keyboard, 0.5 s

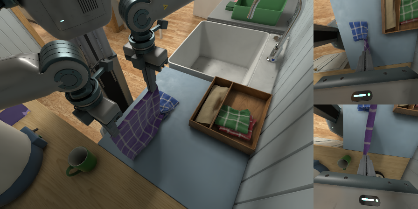R -179 424 216, 0 100 0, 83 0 -55, 2. L -63 422 387, 0 100 0, 83 0 -56, 2. Base. Camera 669, -9 81 59, 99 11 0

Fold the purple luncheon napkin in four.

R> z3 L> z3
